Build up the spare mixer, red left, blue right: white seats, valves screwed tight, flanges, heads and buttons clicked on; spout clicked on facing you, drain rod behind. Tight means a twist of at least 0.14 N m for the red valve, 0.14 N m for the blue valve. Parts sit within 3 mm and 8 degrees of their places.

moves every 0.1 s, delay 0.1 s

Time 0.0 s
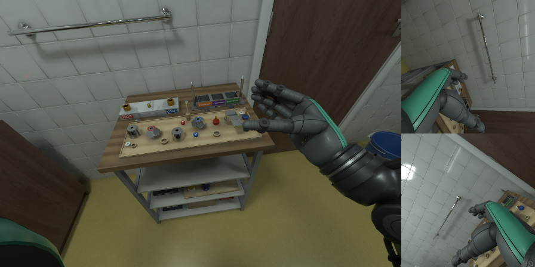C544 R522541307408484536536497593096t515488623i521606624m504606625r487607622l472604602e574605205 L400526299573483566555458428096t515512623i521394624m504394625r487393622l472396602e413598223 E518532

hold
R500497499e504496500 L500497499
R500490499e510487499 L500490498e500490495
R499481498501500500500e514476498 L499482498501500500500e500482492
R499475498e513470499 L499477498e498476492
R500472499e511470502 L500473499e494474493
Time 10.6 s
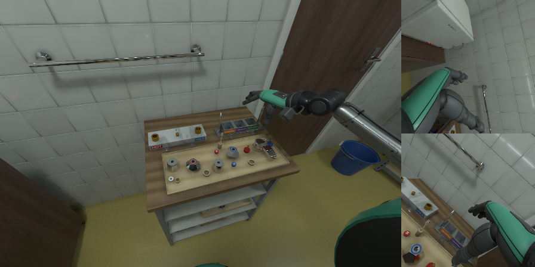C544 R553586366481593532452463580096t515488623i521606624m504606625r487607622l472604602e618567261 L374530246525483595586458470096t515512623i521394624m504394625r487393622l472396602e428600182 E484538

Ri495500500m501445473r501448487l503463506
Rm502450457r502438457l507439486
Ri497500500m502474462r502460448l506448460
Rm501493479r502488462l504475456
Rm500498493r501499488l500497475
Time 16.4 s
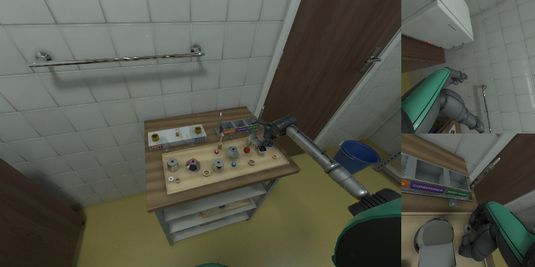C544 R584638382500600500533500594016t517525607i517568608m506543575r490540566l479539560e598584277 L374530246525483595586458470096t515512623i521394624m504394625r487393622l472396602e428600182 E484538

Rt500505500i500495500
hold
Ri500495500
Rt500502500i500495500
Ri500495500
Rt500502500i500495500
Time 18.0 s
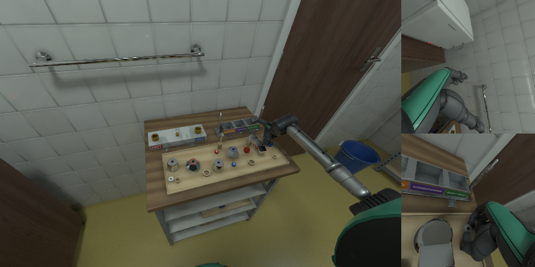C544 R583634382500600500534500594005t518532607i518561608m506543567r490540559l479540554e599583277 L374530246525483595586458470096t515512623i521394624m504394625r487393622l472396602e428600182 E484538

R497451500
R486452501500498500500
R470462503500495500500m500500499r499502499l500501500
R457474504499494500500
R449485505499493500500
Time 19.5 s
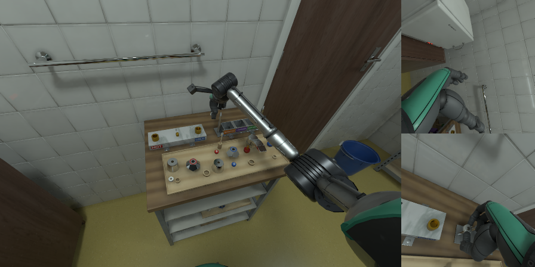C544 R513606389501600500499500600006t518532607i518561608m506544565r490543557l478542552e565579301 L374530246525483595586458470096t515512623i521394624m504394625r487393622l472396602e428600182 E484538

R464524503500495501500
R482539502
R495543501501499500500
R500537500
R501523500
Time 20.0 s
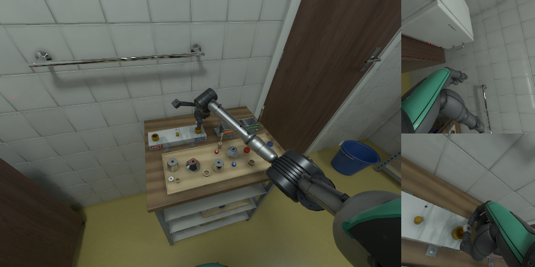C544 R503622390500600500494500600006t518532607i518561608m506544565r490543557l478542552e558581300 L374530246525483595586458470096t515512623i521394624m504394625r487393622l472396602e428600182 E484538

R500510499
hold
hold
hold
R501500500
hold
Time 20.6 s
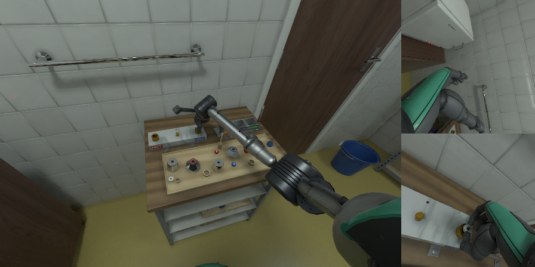C544 R503626390500600500494500600006t518532607i518561608m506544565r490543557l478542552e557583299 L374530246525483595586458470096t515512623i521394624m504394625r487393622l472396602e428600182 E484538

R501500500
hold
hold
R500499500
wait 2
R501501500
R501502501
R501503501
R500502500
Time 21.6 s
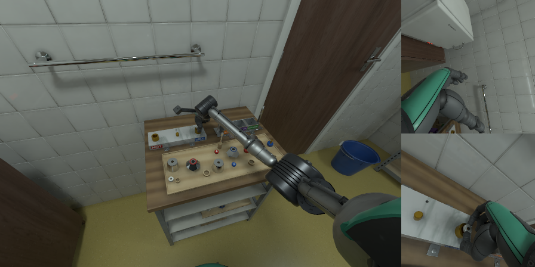C544 R503627390500600500494500600006t518532607i518561608m506544565r490543557l478542552e558583299 L374530246525483595586458470096t515512623i521394624m504394625r487393622l472396602e428600182 E484538

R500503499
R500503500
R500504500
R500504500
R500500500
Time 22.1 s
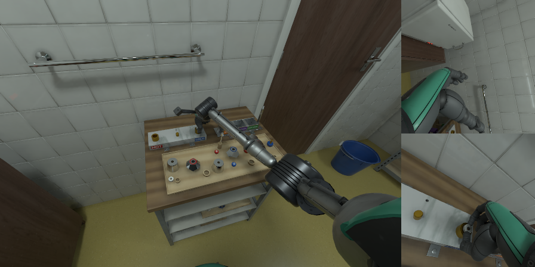C544 R503628390500600500494500600006t518532606i518560607m506544565r490543557l478542552e557583299 L374530246525483595586458470096t515512623i521394624m504394625r487393622l472396602e428600182 E484538

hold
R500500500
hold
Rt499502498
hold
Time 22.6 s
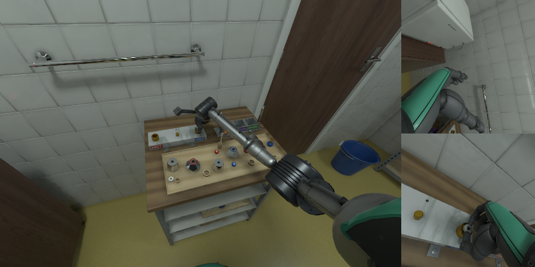C544 R503628390500600500494500600006t518532606i518561607m506544565r490543557l478542552e557583299 L374530246525483595586458470096t515512623i521394624m504394625r487393622l472396602e428600182 E484538

Rt500501499i501497499
Rt501500500i500499500
Rt501499500i500501500
Rt500498500i499502500
Rt500497500i500502500
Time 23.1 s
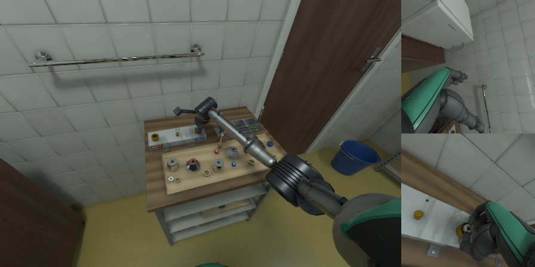C544 R503628390500600500494500600007t518531606i518562608m506544565r490543557l478542552e558583299 L374530246525483595586458470096t515512623i521394624m504394625r487393622l472396602e428600182 E484538

Rt500497501i500503500
Rt499495500i499506500m500499503r500499502l500499502
Ri499507500m500500506r500498504l500498503
Ri499504500m500500506r500497504l500499502
Rt499500500i500501500m500500506r500498504l501498503
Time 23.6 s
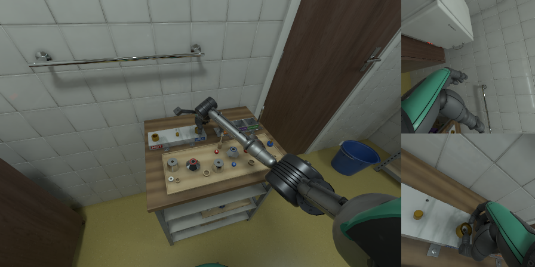C544 R503628390500600500494500600016t517525606i517569607m506544569r490541560l478540555e558583299 L374530246525483595586458470096t515512623i521394624m504394625r487393622l472396602e428600182 E484538

Rt500501500i500499500l501499503
Rr500500502l501499503
Rm500500501r500500502
Rl500500502
Rr500501501
Rr500501501
Rr500501501
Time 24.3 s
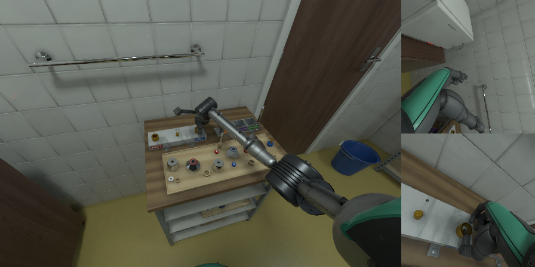C544 R503628390500600500494500600015t517526606i517568607m506543574r490540566l478539560e557583299 L374530246525483595586458470096t515512623i521394624m504394625r487393622l472396602e428600182 E484538

R500499500
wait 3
R497488494500499499500t500499500
R494478486501498497500
R488483471502494493500
R481495455502490490500
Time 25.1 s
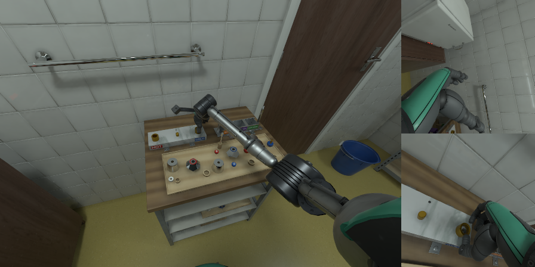C544 R501622386503600502492499600016t517525606i517568607m506543574r490540566l478539560e559585297 L374530246525483595586458470096t515512623i521394624m504394625r487393622l472396602e428600182 E484538

R478501448503489489500
R478502447503489488500
R478502447503489488500
R477502446503489488500e498507492
R477502446503489488500e495506494
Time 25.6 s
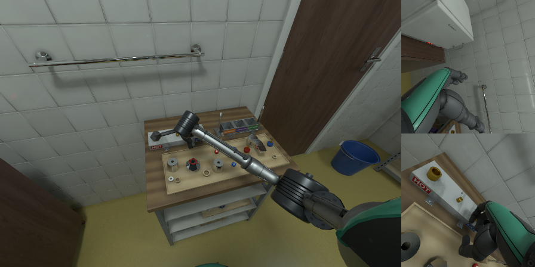C544 R490622358523597510471497596016t517525606i517568607m506543574r490540566l478539560e561591291 L374530246525483595586458470096t515512623i521394624m504394625r487393622l472396602e428600182 E484538

R478502447503489488500
R478502448502489489500
R480503452502490490500
R486509466502493492500
R492514481501496495500
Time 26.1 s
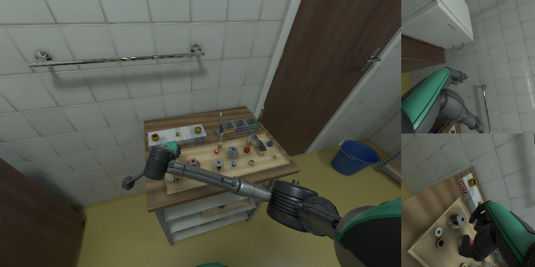C544 R480623332539590522452499588016t517525606i517568607m506543574r490540566l478539560e555594287 L374530246525483595586458470096t515512623i521394624m504394625r487393622l472396602e428600182 E484538

R497511492
hold
hold
hold
R500506500
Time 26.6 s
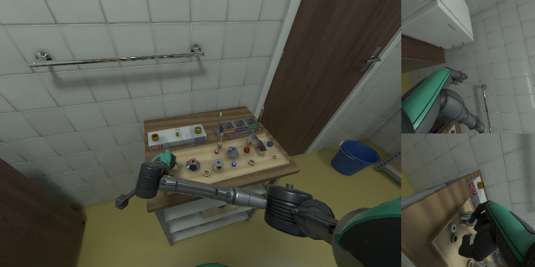C544 R478627328541588523451500587016t517525606i517568607m506543574r490540566l478539560e555595286 L374529246525483595586458470096t515512623i521394624m504394625r487393622l472396602e428600182 E484538

R500513501
R501518501
R501518500
R500515500
R500512500
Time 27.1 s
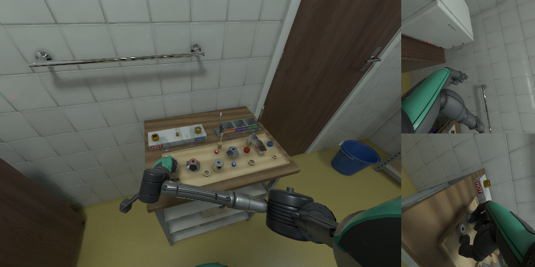C544 R479635329541588523451500587016t517525606i517568607m506543574r490540566l478539560e555597284 L374529246525483595586458470096t515512623i521394624m504394625r487393622l472396602e428600182 E484538

R500509500e502499501
R500506500
R500503500
hold
Ri500501501
hold
Rt501503500i500498501
R500501500t501505501i501496501
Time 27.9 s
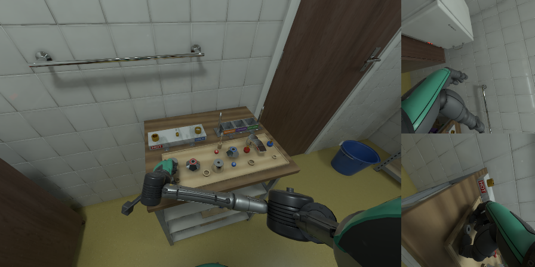C544 R478638329541588524451500587015t517525606i517568607m506543574r490540566l478539560e555596285 L374530246525483595586458470096t515512623i521394624m504394625r487393622l472396602e428600182 E484538

Rt501504500
R501501499t500503500i500495500
R501501499i500495500
Rt500502500i500495500
Rt500502500i500495500
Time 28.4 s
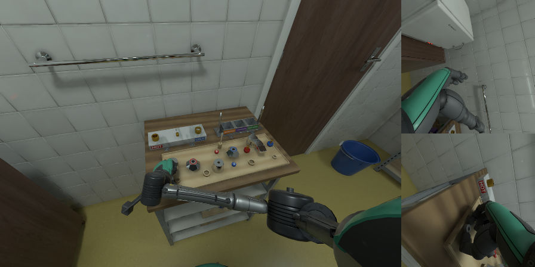C544 R478638329541588523451500587007t517530606i518562607m506543574r490540566l478539560e556596285 L374530246525483595586458470096t515512623i521394624m504394625r487393622l472396602e428600182 E484538

Rt500499500i500499500
Rt500501499i500498499m500500499r500500499l501500499
Rt501502498m500500497r500500497l501500497
Rt501504499i501496499
Rm500500497r500500497l501500497
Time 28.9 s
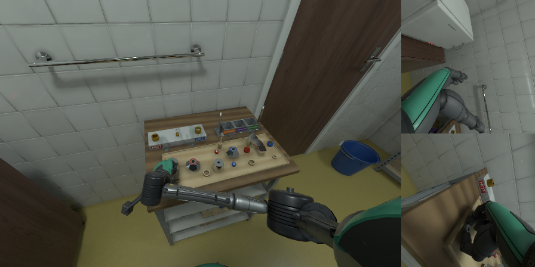C544 R478638329541588523451500587006t518531606i518561607m506544572r490540564l479539558e555596285 L374530246525483595586458470096t515512623i521394624m504394625r487393622l472396602e428600182 E484538

Rm500500497r500500497l501501497
Rt500503499m500500497
Ri501496499m500500497r500500497l500501498
R500498500m500500497r500501498l500501498
R500486500
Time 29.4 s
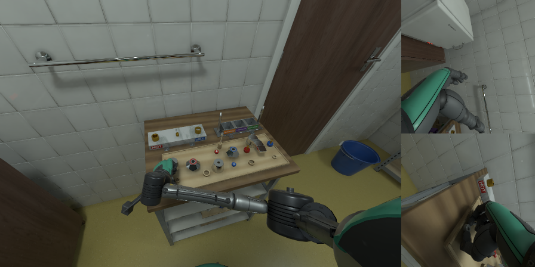C544 R478638329541588523451500587005t518532606i519561608m506544567r490540560l479540554e555596285 L374530246525483595586458470096t515512623i521394624m504394625r487393622l472396602e428600182 E484538

R499474502500499500500i500496498m500501498r500501499l500501499
R496473510500494500500t500501499i500497498m500501500
R491480518500488500500m500500501r500501500l500500501
R488488525500485500500i500497499m500500502r500500501
R486493528500483500500l500499502
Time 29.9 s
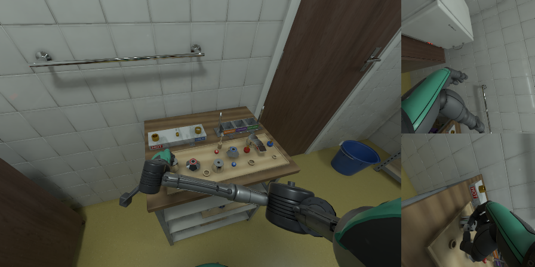C544 R476627334538588528440500580005t518532606i518561608m506544566r490542559l479541553e556592290 L374530246525483595586458470096t515512623i521394624m504394625r487393622l472396602e428600182 E484538

R485494529500482500500
R485494529500482500500i501496498
R486494529500482500500e502485515
R486494528500482501500t500502499i501495498m500500499l500501499
R486495529500482501500r499501499
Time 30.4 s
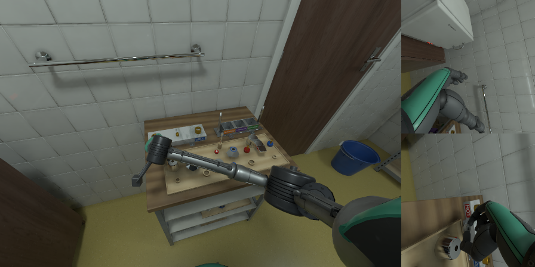C544 R467624350528588538418501557005t518532606i518561608m506544567r490541560l478540555e556585297 L374530246525483595586458470096t515512623i521394624m504394625r487393622l472396602e428600182 E484538

R486495529500482501500m500500498r499501498l500501498
R486495529500482501500t499503499
R486495529500482501500
R486494529500482500500
R486495529500482500500
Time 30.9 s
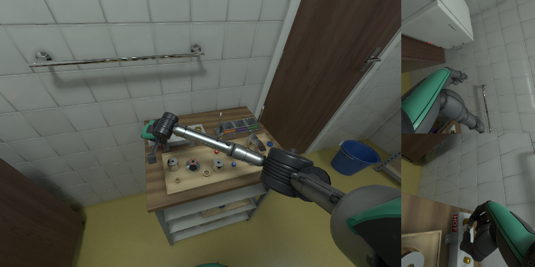C544 R459621366513588545404501526005t517532606i518561608m506544565r490542558l478541553e551576304 L374530246525483595586458470096t515512623i521394624m504394625r487393622l472396602e428600182 E484538

R487497527500484501500
R489500524501486501500
R493509514501491501500
R498517505
R500514500
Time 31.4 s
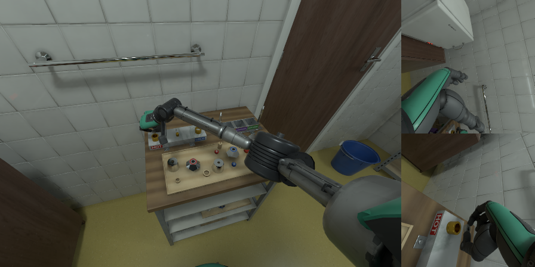C544 R453623378502588547400500503005t517532606i518561608m506544565r490542558l478541553e542572306 L374530246525483595586458470096t515512623i521394624m504394625r487393622l472396602e428600182 E484538

Rt500501499i500496498
Ri500497498m500500501r500500501l501499501
R501500500m500500502r500500502
Rl501499502
R500501500m500500502
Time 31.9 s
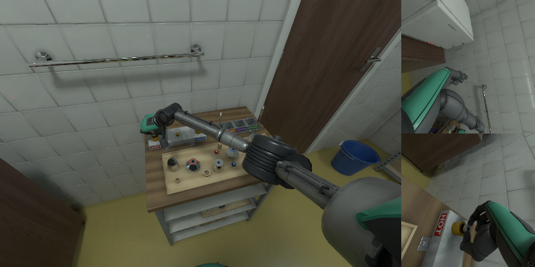C544 R453625378502588547400500503005t518532606i518561608m506544566r490542559l478540554e542572305 L374530246525483595586458470096t515512623i521394624m504394625r487393622l472396602e428600182 E484538

R500502500
R500503500
R500503500
R500503500
R500503500
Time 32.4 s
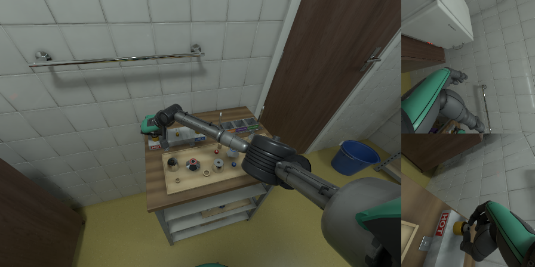C544 R453627378502588547400500503005t518532606i518561608m506544568r490542560l479540555e541572305 L374530246525483595586458470096t515512623i521394624m504394625r487393622l472396602e428600182 E484538

R500503500
R500499500
hold
hold
hold
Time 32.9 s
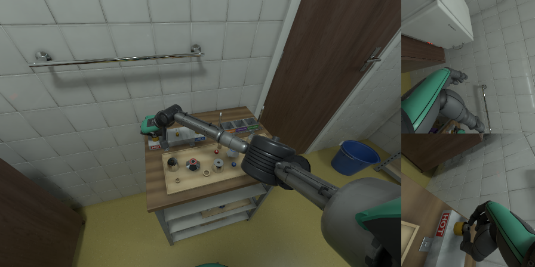C544 R453627378501588547400500503005t518532606i518561608m506544568r490542560l479540555e541572305 L374530246525483595586458470096t515512623i521394624m504394625r487393622l472396602e428600182 E484538

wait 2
Ri500498499
Rt500501500i500499500
Rt500499500i500501500
Rt500498500i500502500
Rt500497500
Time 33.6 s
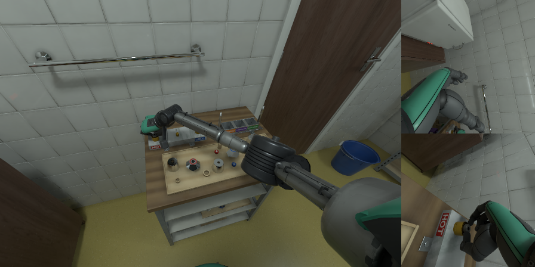C544 R453627378502588547400500503007t518531606i518563608m506544568r490542560l479540555e541572305 L374530246525483595586458470096t515512623i521394624m504394625r487393622l472396602e428600182 E484538

Rt500497500i500503500
Rt499496500i499505500m500500502r500500502l500500501
Rm500499504l500499502
Rt500498500m500499505l500499504
Rr500500502l501499503
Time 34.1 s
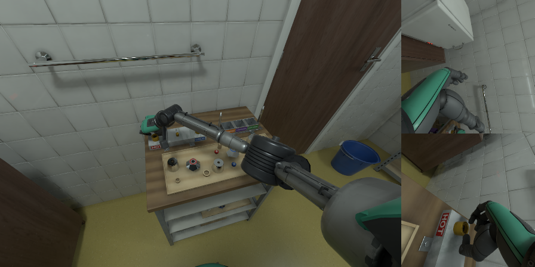C544 R453627378502588547400500503014t517526606i517568608m506543572r490542562l478539557e541572305 L374530246525483595586458470096t515512623i521394624m504394625r487393622l472396602e428600182 E484538

Rm500500502r500500502
Rr500500502l500500501
Rl500500501
Rm500500501r500499501
Rr500499501
R501497500
R501490500r500499501
R500483500
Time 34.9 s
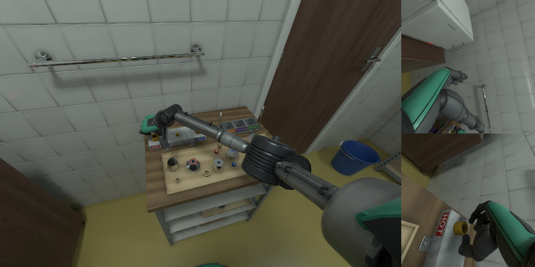C544 R454626378502588547400500503015t517526606i517568608m506543574r490541565l478539559e541572305 L374530246525483595586458470096t515512623i521394624m504394625r487393622l472396602e428600182 E484538

R499481499
R500482500r500500501
R501486500
R500491500
hold
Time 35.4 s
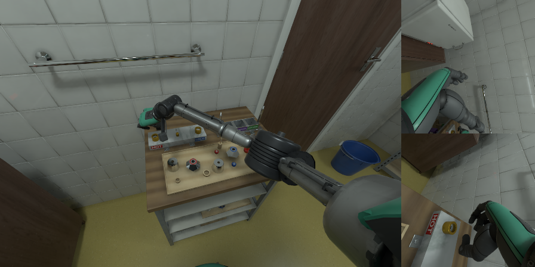C544 R453617378501588547400500503015t517526606i517568608m506543574r490540566l478539559e543570307 L374530246525483595586458470096t515512623i521394624m504394625r487393622l472396602e428600182 E484538

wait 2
Ri500501501
Rt501496507i499506509
Rt501484516i498519516
Rt499472517i498531514
Rt498468508i499525506
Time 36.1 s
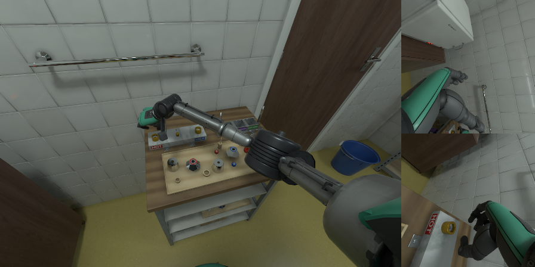C544 R453617378502588547400500503025t518520615i516577619m506543574r490540566l478539559e543570307 L374530246525483595586458470096t515512623i521394624m504394625r487393622l472396602e428600182 E484538

Rt498479501i500516499
Rt498489498i501506498
hold
hold
Ri500503499
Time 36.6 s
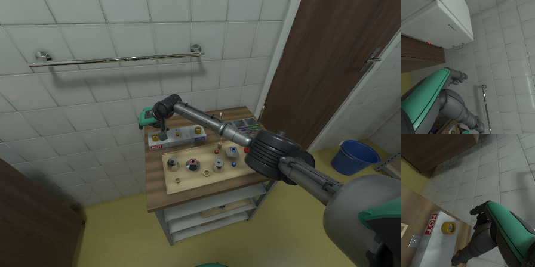C544 R453617378502588547400500503070t515488623i515602625m506543574r490540566l478539559e543570307 L374530246525483595586458470096t515512623i521394624m504394625r487393622l472396602e428600182 E484538

hold
hold
R510491500499502500500t500504502i500495501
R522484499498505501500t500510502i500488501
R536486499496508502500t500513501i500488500
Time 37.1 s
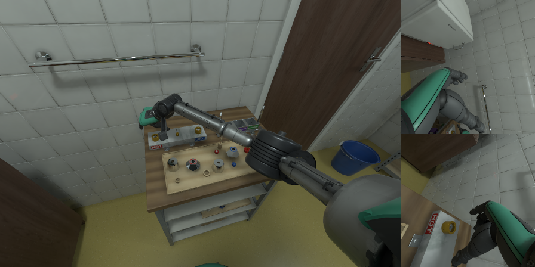C544 R456615378502589546400500505067t515489623i515599626m506543574r490540566l478539559e548570307 L374530246525483595586458470096t515512623i521394624m504394625r487393622l472396602e428600182 E484538

R547492499495510503500t500512501
R552494499495511503500t500507499i500493499
R553495499495511503500t500506499i500488500
R553495499495512503500t500509499i500487500
R553495499494512503500t500511500i500489500e542497490
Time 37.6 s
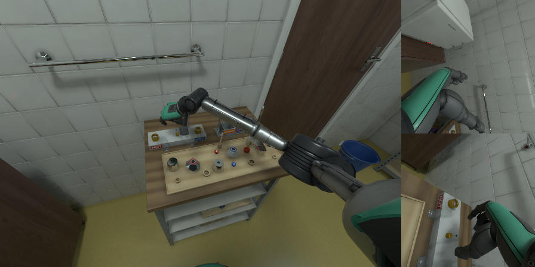C544 R482610377505592538403495525042t515506625i515581625m506543574r490540566l478539559e572573304 L374530246525483595586458470096t515512623i521394624m504394625r487393622l472396602e428600182 E484538

R552495499494511503500t500511500i500495500e540494489
R552495499494511503500t500500501i500499500
R553495499494512503500t500503500i500495500m500500498r500500498l500500499
R553495499495512502500t500501500i500499500m500501500r500500499l501500500
R553495499495511502500t500505499r500500501
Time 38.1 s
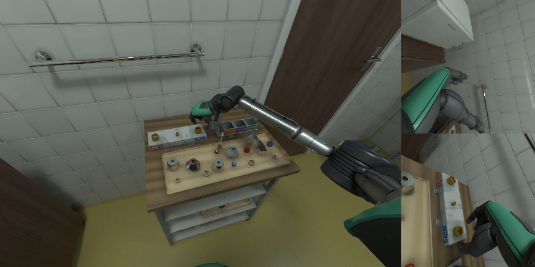C544 R508608376507596528410493544029t515514625i515573625m506543574r490540566l478539559e589570298 L374529246525483595586458470096t515512623i521394624m504394625r487393622l472396602e428600182 E484538

R552495499494511503500t500502500i500499500m500500501r500500501
R552495499494512503500t500506499i500494499m500500499r500500499l500501499
R552495499495511503500t500501500i499500500m500499500r500500499l500501500
R553495499495511503500t500502500r500500501
R553495499494512503500m500500501r500500501l500500501
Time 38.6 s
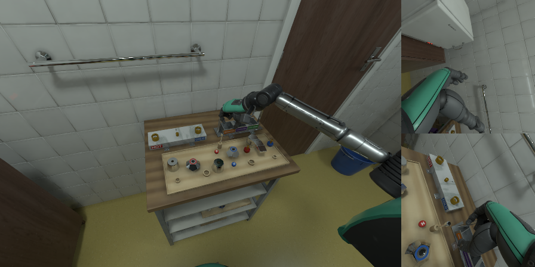C544 R539605375506598517423494564022t515520624i515571625m507543574r490540565l479540559e609561285 L374529246525483595586458470096t515512623i521394624m504394625r487393622l472396602e428600182 E484538

R553495499494512502500
R553495499495511502500i500501500
R553496499495511503500
R552497499495511503500
R551503499494512503500
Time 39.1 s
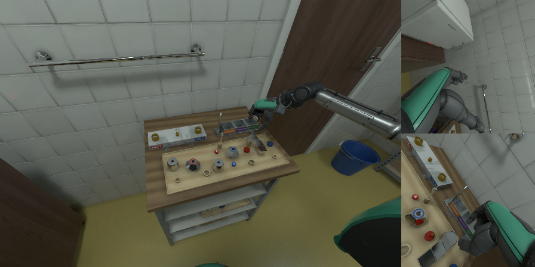C544 R568602373503600506440497580023t515521624i515573625m507543575r490540566l479539560e618549276 L374529246525483595586458470096t515512623i521394624m504394625r487393622l472396602e428600182 E484538

R547513500495512503500
R532528500497507502500
R516539500
R506537500e497510502
R502528500500501499500
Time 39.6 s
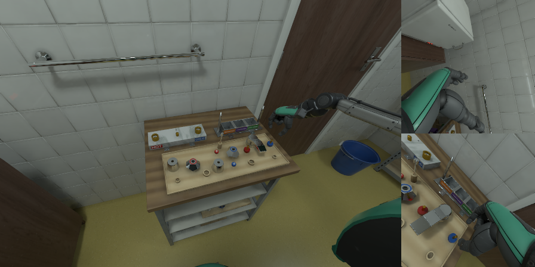C544 R586615373499600499450500587023t515521624i515573625m507544575r490540566l479539560e619549274 L374529246525483595586458470096t515512623i521394624m504394625r487393622l472396602e428600182 E484538

R500514500
hold
hold
hold
R500506501
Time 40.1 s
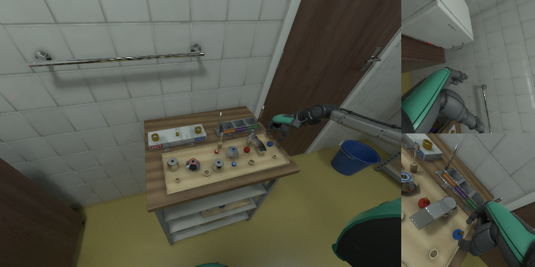C544 R586621373500600500451500587023t515521624i515573625m507544575r490540566l479539560e619551274 L374529246525483595586458470096t515512623i521394624m504394625r487393622l472396602e428600182 E484538

R501513501
R501517501
R501518501
R500516500
R501512500
